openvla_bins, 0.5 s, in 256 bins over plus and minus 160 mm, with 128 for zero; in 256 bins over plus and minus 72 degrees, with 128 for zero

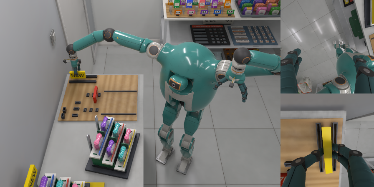R -480 -159 2157, 1 64 77, -2 -77 64, 11, tips 0 -14 144, 12 14 146, -12 14 146. L 445 -4 1399, 1 69 73, -86 -37 36, 126, tips 0 75 145, 12 -74 147, -12 -74 147. Base. Camera 1543, -1 -69 -73

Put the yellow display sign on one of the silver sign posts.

154 149 45 128 113 111 0 128 128 128 128 128 128 128 128 128 128 128 128 128 128 128 255 128 128 128 128 128 128 128 128 128 128 128 128
